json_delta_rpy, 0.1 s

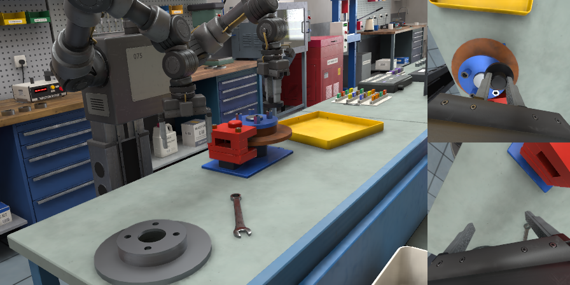R 419 -160 140, 0 -1 -100, 59 80 -1, 110. L 477 181 198, -1 0 -100, 93 -37 -1, 31. Base. Camera 1211 -939 459, -64 71 -29, 76 65 -7

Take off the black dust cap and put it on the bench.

{"left": {"position": {"x": 18.6, "y": 10.5, "z": -4.9}, "rotation": {"roll": 0.0, "pitch": 0.3, "yaw": -8.4}, "grip": 0.20}}
